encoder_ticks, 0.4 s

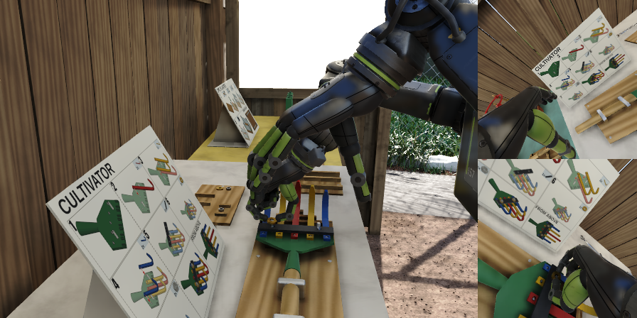R joints 103 25 -106 113 59 -75 94, 479 -38 61, 0 0 -100, 100 1 0, 7, tips 18 31 107, 18 61 108, 6 45 63, -10 42 57, -22 42 51. L joints 96 73 -52 118 86 -101 41, 403 329 272, 0 0 -100, -100 0 0, 96, tips 15 12 123, 21 -106 124, 4 -106 125, -13 -107 122, -28 -104 102. Torso joints 327. Base. Camera 406 814 451, 16 -95 -28, -99 -16 -1
3216,2338,843,3331,2715,1191,3119,7,18,31,107,18,61,108,6,45,63,-10,42,57,-22,42,51,3135,2877,1456,3387,3022,900,2519,96,15,12,123,21,-106,124,4,-106,125,-13,-107,122,-28,-104,102,327,0,0,2048

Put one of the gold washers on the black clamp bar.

3215,2341,843,3335,2712,1191,3120,0,18,36,104,19,55,106,6,45,63,-11,43,56,-21,41,52,3135,2878,1456,3388,3023,899,2520,96,15,12,123,21,-106,124,4,-106,125,-13,-107,122,-28,-104,102,327,0,0,2048
